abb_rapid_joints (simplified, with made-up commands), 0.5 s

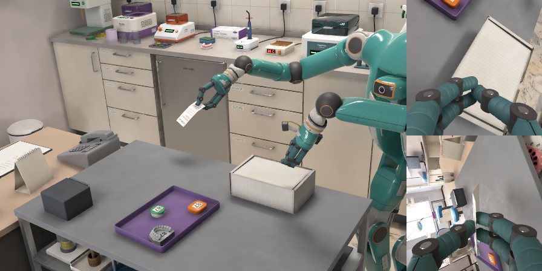R joints 26 60 6 96 -130 51 14, 615 -485 205, 88 1 -48, -48 4 -88, 0, tips 0 -5 145, 12 7 146, -12 7 146. L joints 84 41 -59 79 -94 66 -74, 594 13 163, 22 -47 -85, -62 -74 25, 0, tips 0 5 144, 12 -4 146, -12 -3 146. Torso joints 471. Base. Camera 1425 1034 853, -43 -80 -41, -86 50 -7
T_ROB_R: MoveAbsJ [26.0,59.8,6.1,96.3,-129.7,51.3,14.1], v10, fine, tool0;
T_ROB_R: g_MoveTo 0.0;
T_ROB_R: Set_thumb [0.0,-5.2,145.0];
T_ROB_R: Set_index [11.5,7.3,146.1];
T_ROB_R: Set_middle [-11.5,6.8,145.9];
T_ROB_L: MoveAbsJ [84.1,41.0,-59.0,79.3,-93.5,65.6,-74.1], v10, fine, tool0;
T_ROB_L: g_MoveTo 0.0;
T_ROB_L: Set_thumb [0.0,4.9,144.5];
T_ROB_L: Set_index [11.5,-3.8,146.0];
T_ROB_L: Set_middle [-11.5,-3.2,146.3];
Set_torso [470.6];
Set_base [0.0,0.0,0.0];

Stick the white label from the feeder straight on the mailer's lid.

T_ROB_R: MoveAbsJ [27.7,56.4,1.0,108.4,-133.8,56.6,19.6], v300, fine, tool0;
T_ROB_R: Set_thumb [0.0,8.9,137.3];
T_ROB_R: Set_index [11.5,-3.7,141.2];
T_ROB_R: Set_middle [-11.5,-4.9,140.1];
T_ROB_L: MoveAbsJ [81.8,41.5,-59.6,80.9,-95.3,63.2,-72.9], v50, fine, tool0;
T_ROB_L: Set_thumb [0.0,2.9,143.8];
T_ROB_L: Set_index [11.5,-3.3,145.8];
T_ROB_L: Set_middle [-11.5,-1.8,145.3];
Set_base [0.1,-0.2,0.0];
